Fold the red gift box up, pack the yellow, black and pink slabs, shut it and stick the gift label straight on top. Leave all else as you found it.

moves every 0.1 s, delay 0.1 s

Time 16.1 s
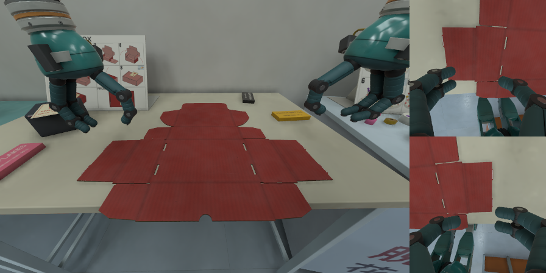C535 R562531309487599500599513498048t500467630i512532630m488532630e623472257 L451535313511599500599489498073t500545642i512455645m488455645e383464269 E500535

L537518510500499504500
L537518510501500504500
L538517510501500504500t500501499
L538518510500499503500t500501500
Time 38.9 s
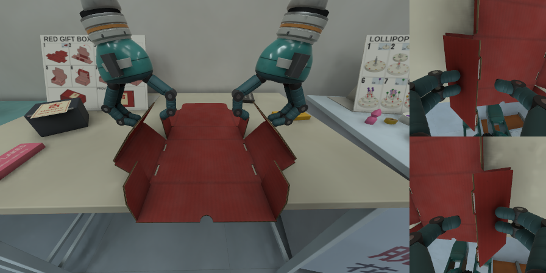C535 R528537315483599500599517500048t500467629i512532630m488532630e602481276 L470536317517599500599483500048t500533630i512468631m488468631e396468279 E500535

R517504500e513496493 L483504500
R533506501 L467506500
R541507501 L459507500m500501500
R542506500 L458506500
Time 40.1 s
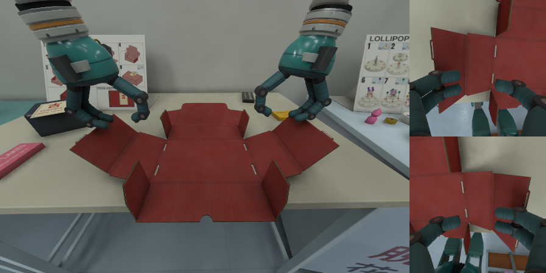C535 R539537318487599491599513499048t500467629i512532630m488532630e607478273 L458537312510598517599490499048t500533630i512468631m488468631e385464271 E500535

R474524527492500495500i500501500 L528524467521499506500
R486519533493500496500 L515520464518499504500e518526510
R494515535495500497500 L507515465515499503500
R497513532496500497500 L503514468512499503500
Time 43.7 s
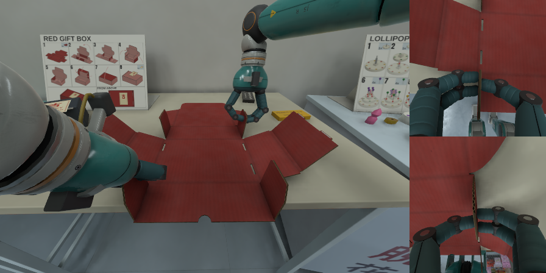C535 R529550338496597474600504499000t500490628i512505629m488505630e567483288 L469549291500584554600500500000t500510629i512495630m488496630e399484278 E500535

R501504498501500500500 L501504499498501500500
R501503497504500500500 L500503501495501500500
R501503495509501500500 L500502503490500500500
R501502494513501500500 L500501505487500500500
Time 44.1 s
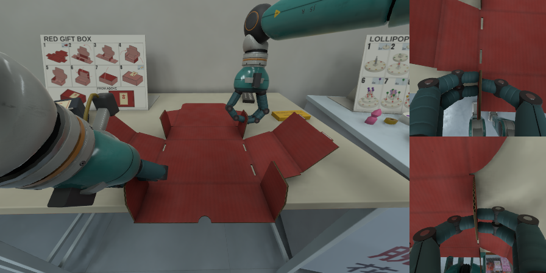C535 R529550337496598479600504499000t500490628i512505629m488505630e570483288 L469550291500586551600500500000t500510629i512495630m488495630e399483278 E500535

R500502493514500500500 L501501507486500500500
R500502493513500500500 L500501508485500500500
R500502492513501500500 L500501508485500499500
R500503492514501500500 L500501508485500499500
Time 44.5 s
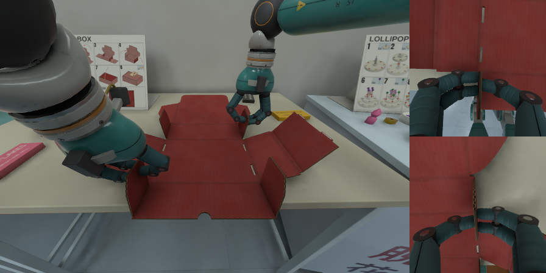C535 R529550336496600496600504500000t500490628i512505629m488505630e583483285 L469549293499594535600501500000t500510629i512495629m488495630e397478279 E500535

R500503492514500500500 L501501508486500500500e502490502
R500503492513500501500 L501501509486500500500t500486491m500513492e504492503
R499504492513500501500 L501502509485499499500e504495503
R499504492514500500500 L501502508485499499500
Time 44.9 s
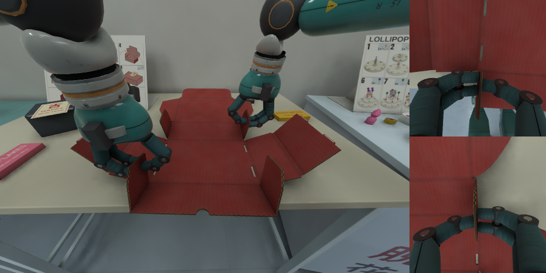C535 R530549334496598519600504500000t500490628i512506630m488505630e592483281 L469549295499599512600501499000t500510629i512495629m488495631e398474280 E500535

R499504491514499500500 L501502509486500499500
R499505491514499500500 L501502509486500499500
R499505492514500501500 L501502510486499500500
R499506491513500501500 L501503511490499500500
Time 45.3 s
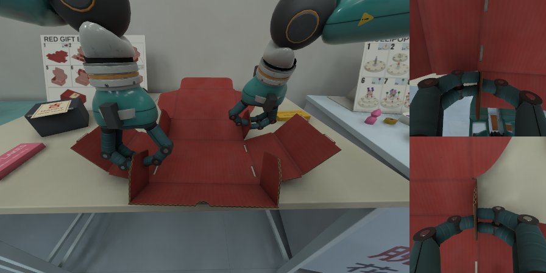C535 R530549332497592539600503501000t500490628i512506630m488505630e598484278 L469549297500600491600500499000t500510629i512495629m488495631e400474281 E500535

R499507488511499500500 L502504514498500499500i500512494m500513490
R499509486508499500500 L501506515505500499500
R498511484505500500500 L501507515511499500500
R498513483 L501509513514499500500
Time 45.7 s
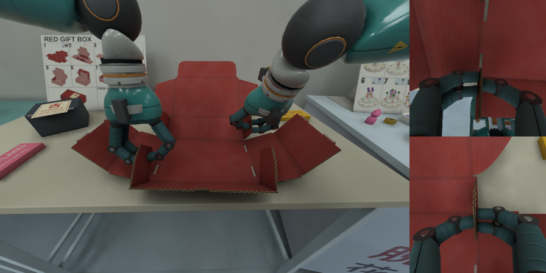C535 R530549329496586552600503502000t500490628i512506629m488505630e602487275 L469550301500599488600500499000t500510629i512496631m488495629e402475282 E500535

R499515484500499500500 L501510513515499499500i500512492m500513494
R499517486500499500500 L501512513514499499500
R499519487501499500500 L501514512514499500500
R499520490503499500500t500513492i500490496m500485490 L502515511513499500500i500513490
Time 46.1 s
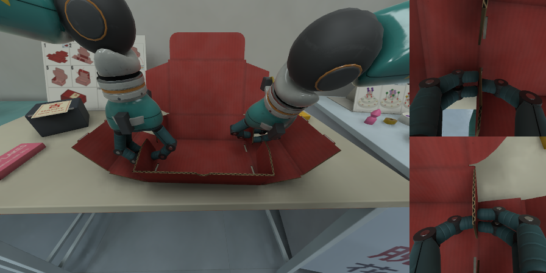C535 R529553323497583555600503501000t500491628i512506628m488505631e603490273 L469554307500600510600500499000t500510629i512495632m488494629e401476281 E500535

R500522491506499500500 L501516510511499499500
R500519494506499500500 L501514507508500499500
R500512497m500484488 L501509505505500500500
hold
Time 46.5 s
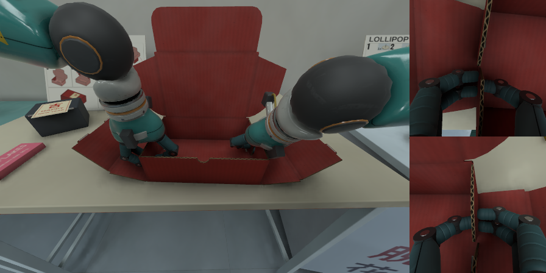C535 R529558320496578563600503502000t500491628i512506628m488506632e603496270 L469559309500597523600500499000t500510628i512495632m488494629e400479281 E500535

Lt500487492i500514488m500513494
hold
R499506499500501500500 Lt500493496i500508494m500507497
R499504500503501500500 L501502503t500499500i500501500m500501500
R497501501505502501500t500512494i500490496m500484487e495496506 L501501503t500501500i500499500m500499500
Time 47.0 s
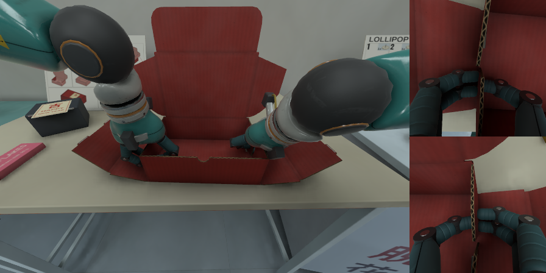C535 R529558320497577563600503502000t500491628i512506628m488506632e603497270 L469559310500597523600500499000t500510628i512495632m488494629e400479281 E500535

R496498502506502501500e489476518 L500499503t500503500i500497500m500498500
R498498503506502500500e488469520 L499497502t500504500i500496499m500497500
R500499502 L500496501t500508501i500490499m500493500
L501490500t500515501i500484499m500483501
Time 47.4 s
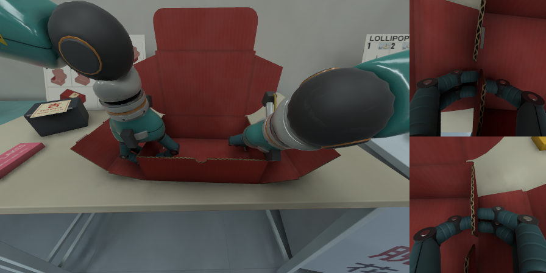C535 R529556321499572570600503499000t500491628i512505630m488505631e600489275 L469558310500597524600500499003t500513628i512492632m488492629e400479280 E500535

L501478501t500520503i500482500m500478502
L500469503t500516504i500481503m500481504
L499467503t500509502i500487502m500488503
L496468503499500499500
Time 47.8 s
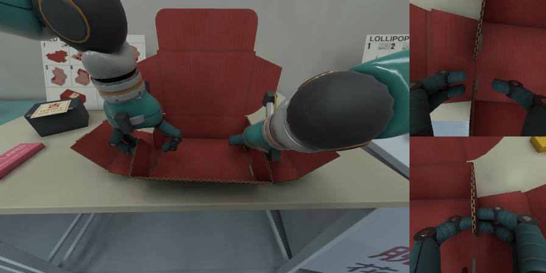C535 R529556321499571570600503499000t500490628i512505630m488505631e599488276 L469549311500597525600500499042t500532631i512474632m488472631e399474280 E500535

L487469503498501497500e482478490
L474475504498502493500e468479478
L460484504497503489500
L450492503496504487500
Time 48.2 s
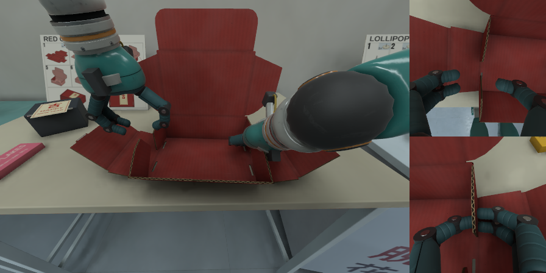C535 R529556321499571570600503499000t500490628i512505630m488505631e599488276 L464536312505597523600495498051t500535632i512467633m488466633e391465276 E500535

L447496503496505486500
Ri500491494m500483487 L457497503497504488500
L478498502
hold
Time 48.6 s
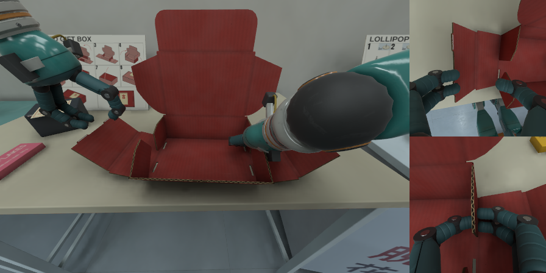C535 R529557321499571570600503499000t500490628i512505630m488505631e599488276 L444534313525596516597476492051t500535632i512466633m488466633e374461257 E500535

L501501500500500500500
hold
hold
L500500500
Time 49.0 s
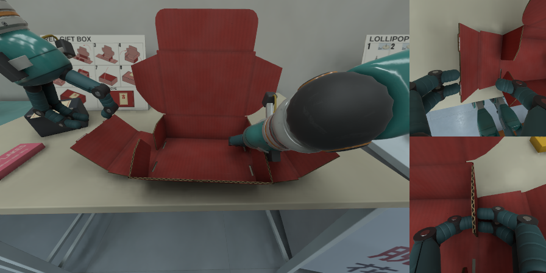C535 R529557321499571570600503499000t500490628i512505630m488505631e599488276 L442534313526595516596475492051t500535632i512466633m488466633e373461256 E500535

L502500500499500501500t500496498i500503498m500503498
L517500495495500505500t500494498i500505498m500505498
L535499490490500510500t500495498
L545498487488500513500t500498499i500503499m500503499e541500547
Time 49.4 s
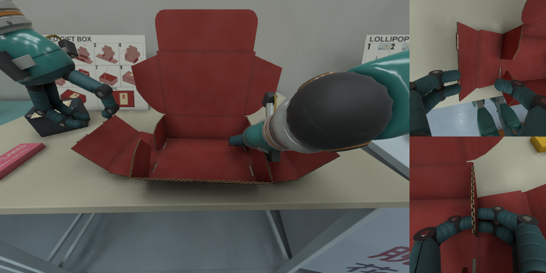C535 R529557321499571570600502499000t500490628i512505630m488505631e599488276 L445534312523596513597477493046t500532630i512469632m488469632e375462259 E500535

L544498487488500514500t500498499i500504499m500504499
L537504489490500513500t500498500
Rt500512494m500483486 L530511492492500510500t500498500
L518519494495500505500
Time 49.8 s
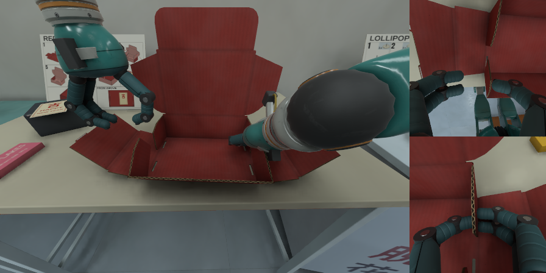C535 R529556321499571570600503499000t500490628i512505630m488505631e599488276 L462533307505600498600495495038t500528629i512473631m488473631e393462277 E500535

L507521497498500502500
L501523499
L500523500
L500523500
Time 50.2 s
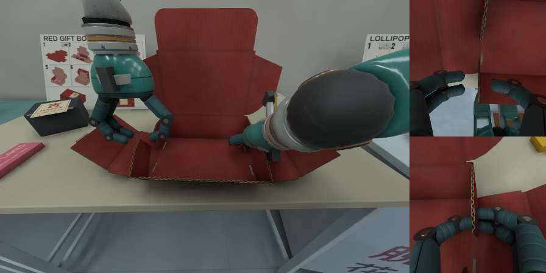C535 R529556321499571570600502499000t500490629i512505630m488505631e599488276 L467542305499600493600500496037t500528629i512474630m488474630e401467282 E500535

L500522500
L500515500
hold
hold
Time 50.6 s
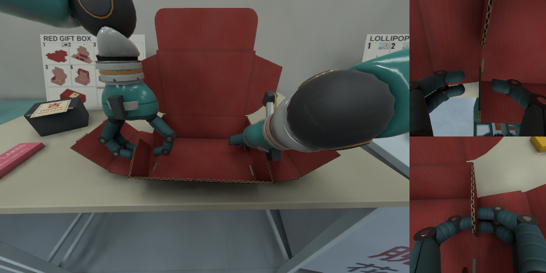C535 R529556321499571570600503499000t500490628i512505630m488505631e599488276 L467550305499600493600500495037t500528629i512474630m488474630e401472282 E500535

hold
L501500500t500496500i500505500m500505500
L503500500
Li500505500m500505500
Rt500511495i500490493m500483485 Lt500497500i500505500m500505500
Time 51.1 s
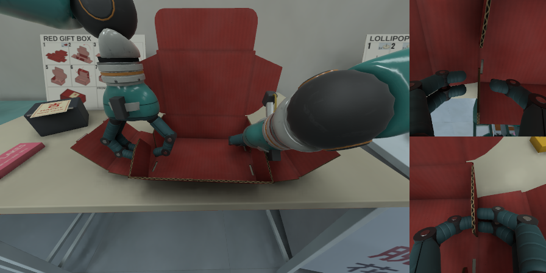C535 R529556321499571570600503499000t500490629i512505630m488505631e599488276 L467550305500600493600500496033t500526629i512476630m488476630e402472282 E500535

Li500505500m500505500
Lt500497500i500505500m500505500
Lt500496500i500505500m500505500
Lt500496500i500505500m500505500
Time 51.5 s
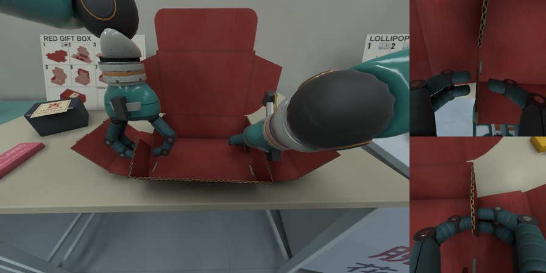C535 R529556321499571570600503499000t500490629i512505630m488505631e599488276 L468550305500600493600500496022t500522630i512483630m488483630e402472282 E500535

Lt500496500i500505500m500505500
Lt500496500i500505500m500505500
Lt500496500i500505500m500505500
L500501500t500496500i500505500m500505500
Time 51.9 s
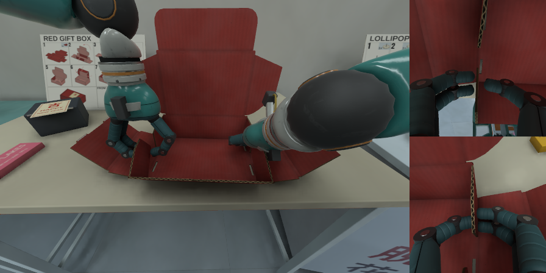C535 R529556321499571570600503499000t500490629i512505630m488505631e599488276 L468550305500600493600500496012t500517630i512488630m488488631e402472282 E500535

R500501500496500500500 L500502500t500495500i500505500m500505500
R500501500491501500500 L500503501501500500500t500495500i500505500m500505500
R500501500489502499500 L500505504505500500500t500495500
R500502500489502499500 L500507506509500499500t500498498i500502499m500502499
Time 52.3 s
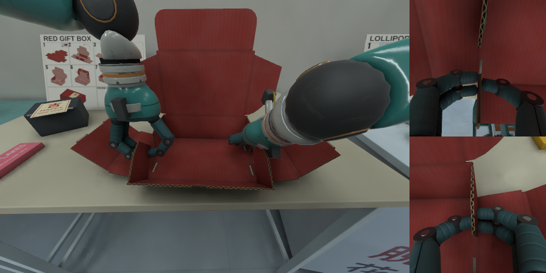C535 R529556321499575566600502498000t500490629i512505630m488505631e599486277 L468551305500600493600500496001t500512630i512494631m488494631e402472282 E500535

R500502500489502499500 L500508507511500499500t500493494i500506495m500506496
R500502500490502499500 L500510508512500500500t500488491i500511492m500510493
R500502499493501499500 L500511509512500500500t500486491i500512492m500511494
R501503499e499495501 L501512508511500500500
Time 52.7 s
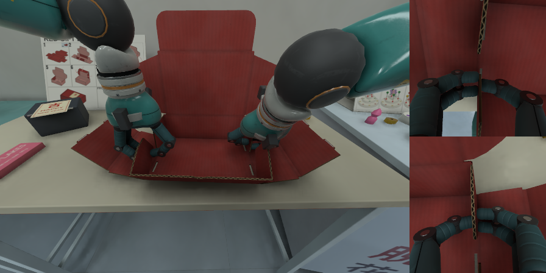C535 R529556321503584554600500495000t500490629i512505629m488505631e597483279 L468554308500600508600500495000t500510628i512495630m488495629e401474281 E500535

L500513507510500500500i500512492
Ri500491495m500483484 L500513506508500499500m500512494
L500510504505500499500i500512491
hold
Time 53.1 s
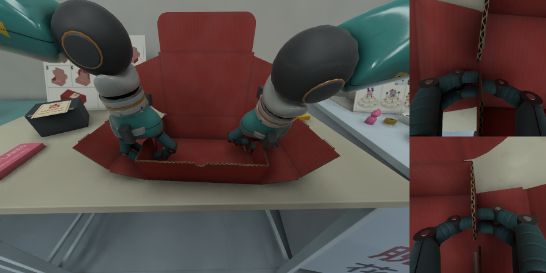C535 R529556321503585552600500495000t500490629i512505629m488505631e597482279 L468558311501598522600500495000t500509627i512495631m488495629e400477281 E500535

hold
R500503500503500500500 Lt500488494m500510496
R500503499508500500500
R501503499510500499500 Li500513490
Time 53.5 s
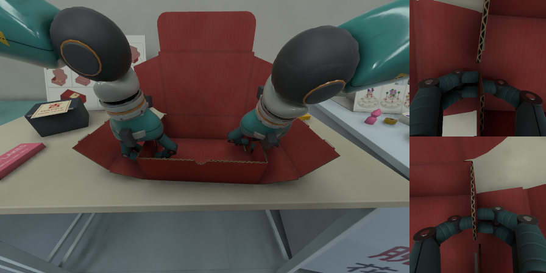C535 R529556321503584554600500495000t500490629i512505629m488505630e597482279 L468559311501597523600500495000t500509627i512495631m488496628e400477280 E500535

R501503500510500499500
R500502501510500500500
R500501501510500500500
hold
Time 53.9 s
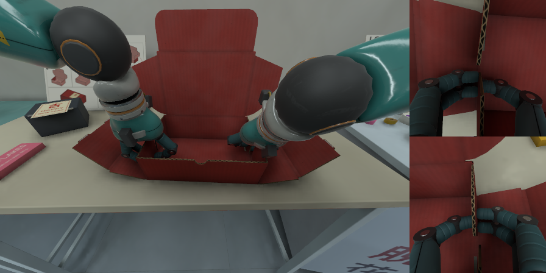C535 R529557320504576564600500495000t500490629i512505630m488505630e597486278 L468559312501597523600500495000t500509627i512495631m488496628e400477280 E500535

R500503500503500500500
hold
Li500514489
Lt500491496i500511492m500508498
L500502501t500497498i500504497m500503499
L500501501t500501500i500499500m500499500
L499499501t500502500i500498500m500498500
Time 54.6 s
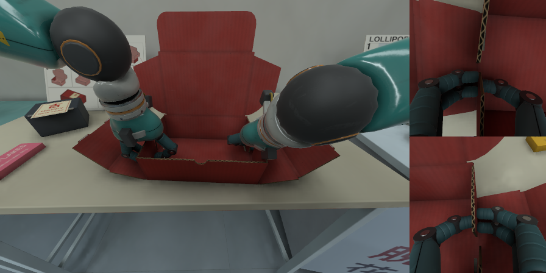C535 R529556321503573569600500495000t500490629i512505630m488505629e597487278 L468559312501597523600500495000t500510628i512495631m488495629e400477280 E500535

L499497501t500503500i500497500m500497500
Rt500512494m500483487 L500496501t500504500i500496499m500496500
L500493501t500513501i500485499m500486501
L500483501t500519503i500480500m500479502
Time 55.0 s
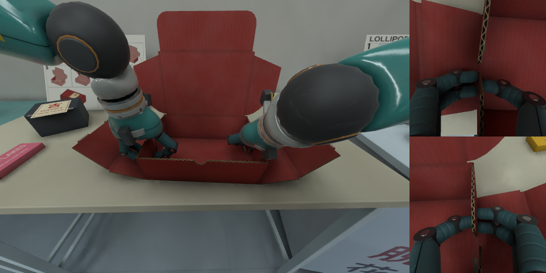C535 R529556321503573568600500495000t500490629i512505630m488505630e597487278 L468558312501597524600500495004t500513628i512492631m488492629e400476280 E500535

L500472502t500519505i500480503m500479504
L500467503t500512503i500485503m500484504e498477501
L499467503i500491502
L491468503499500498500m500496501
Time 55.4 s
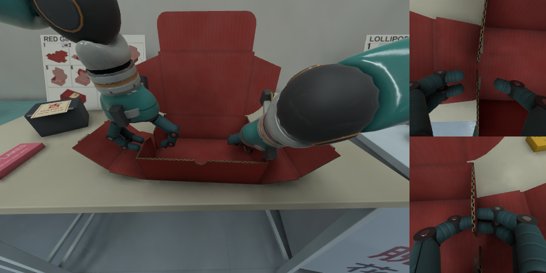C535 R529556321503573569600500495000t500490629i512505630m488505630e597487278 L468547312502597524600500495046t500534632i512471633m488470632e398470280 E500535

L481472502498501495500
L466481503497502492500
L455491503496502489500
L449495503496502487500
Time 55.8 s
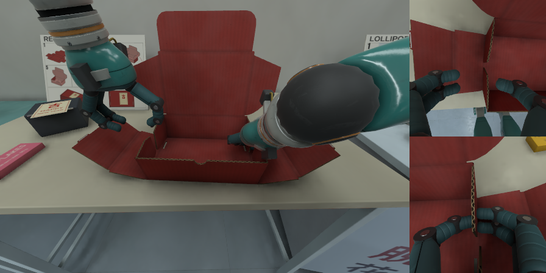C535 R529556321503573569600500495000t500490629i512505630m488505630e597487278 L463536313506597523600495494052t500535632i512466633m488466633e388462273 E500535

L451497503496503487500
L469498502498502492500
hold
R501504500
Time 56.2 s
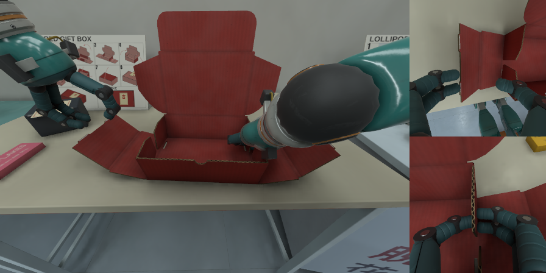C535 R529556321504573569600500495000t500490629i512505630m488505630e597487278 L442534314525596516597477491052t500535632i512466633m488466633e374460257 E500535

L501501500
Ri500491493m500484488
hold
L500501500
hold
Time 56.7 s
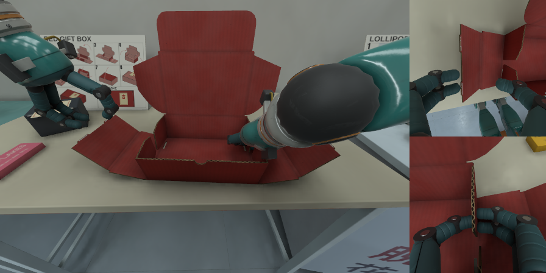C535 R529556321503573569600500495000t500490629i512505630m488505630e597487278 L442534314525596516597477491052t500535632i512466633m488466633e373460257 E500535

L500501500
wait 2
L476509502497501493500
L453518503495502487500
L450526503496501485500e485508475
L465531503497501487500
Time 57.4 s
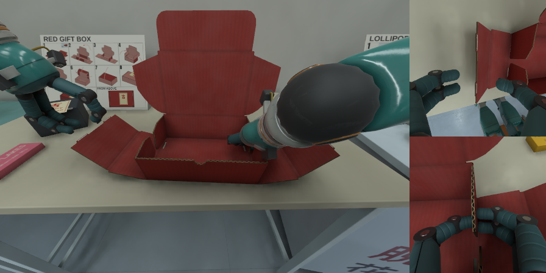C535 R528556321503573569600500495000t500490629i512505630m488505630e597487278 L432538314533594511594468491052t500535632i512466633m488466633e369461251 E500535

L490531502498502486500
L512526500499502483500
L525516498499502480500
L532507498500503478500
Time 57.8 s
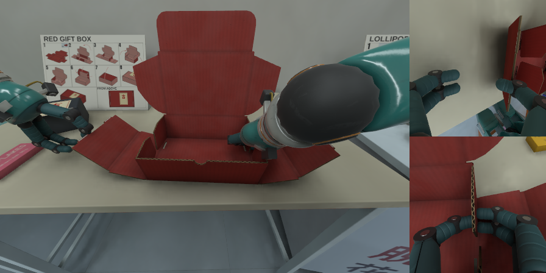C535 R529556321503573569600500495000t500490629i512505630m488505630e597487277 L427550314554584507584447490052t500535632i512466633m488466633e368470249 E500535

L536503498500503477500
L536501498501503477500
L534500499502503479500
Rt500513493m500485489 L532499500502503482500
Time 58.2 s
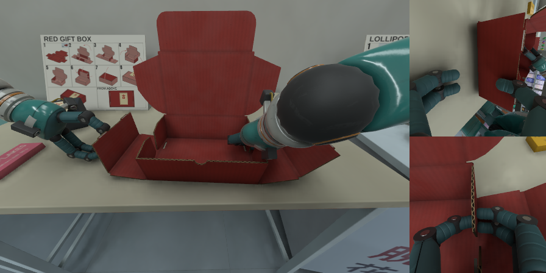C535 R529556321503573569600500495000t500490629i512505630m488505630e597487278 L442551313579561504561422487052t500536632i512466633m488466633e370484249 E500535

L528494501503502486500e508519503
L524489501504502489500m500497500
L522484502505502492500m500498500
L520482503505501495500m500499500
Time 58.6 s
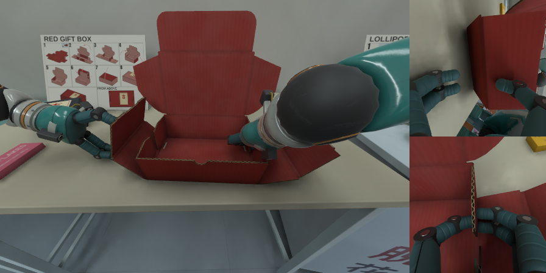C535 R529556321503573569600500495000t500490629i512505630m488505630e597487278 L453547314591542503542411482051t500535632i512466633m488467633e373492250 E500535

L520482504505500498500
L521485503504500501500
L521490502504499504500
L522495501503498506500t500501501
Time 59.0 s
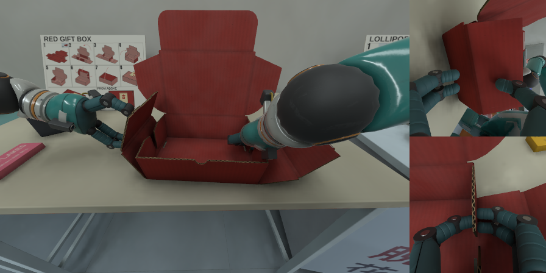C535 R529556321503573569600500495000t500490629i512505630m488505630e597487277 L462540315592538505538411475052t500535632i512466633m488466633e374492251 E500535

Ri500490492m500485490 L521500500502497510500
L520504500501497513500
L515507500501495517500
L510509501501494521500
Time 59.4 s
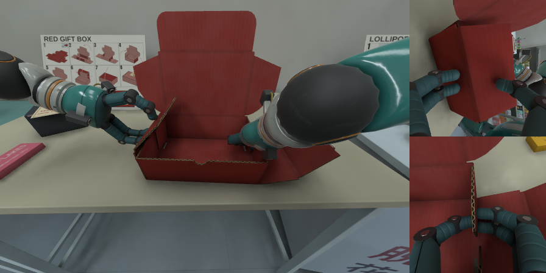C535 R529556321503573569600500495000t500490629i512505630m488505630e597487278 L471540315586550510551418474052t500535632i512466633m488466633e375486256 E500535

L506508502502494521500
L504507503503494520500
L502508505503494518500
L500508508504495517500t500499500e530460525
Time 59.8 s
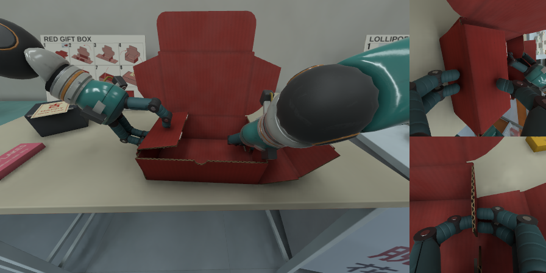C535 R529556321503573569600500495000t500490629i512505630m488505630e597487278 L474544316567572519574437477053t500536633i512466633m488466633e381466267 E500535

L499509508505495517500e525477519
L498508507506493519500
L496510504508491520500
L494509504511490520500
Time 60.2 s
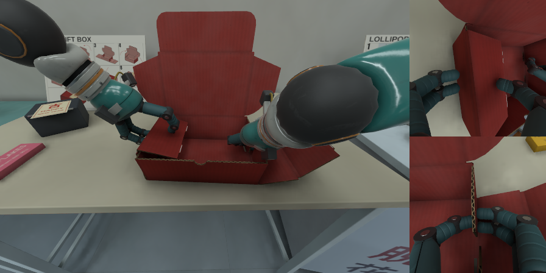C535 R529556321503573569600500495000t500490629i512505630m488505630e597487277 L473547319545584530589459479053t500536632i512466633m488466633e391456275 E500535

L493508503512490520500t500498499
L491509502513490519500
L489509501513490517500e521514514
L491507501509493510500e515509510
